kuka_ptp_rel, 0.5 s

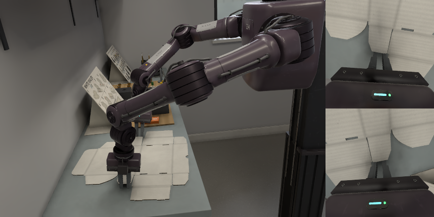R joints 83 26 -119 66 -52 3 48, 590 -189 880, 12 4 -99, 99 -7 12, 14. L joints 79 27 -109 65 -57 -2 43, 589 185 880, 12 -4 -99, -99 -7 -12, 14. Torso joints 850. Base. Camera 357 945 1476, 9 -92 -38, -99 -6 -8

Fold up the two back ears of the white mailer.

R: PTP_REL {A1 0.69, A2 2.71, A3 3.16, A4 -1.46, A5 1.27, A6 11.74, A7 -6.49}
R: GRIP(14.0)
L: PTP_REL {A1 1.75, A2 1.71, A3 1.54, A4 -1.31, A5 0.89, A6 12.22, A7 -5.43}
L: GRIP(14.4)
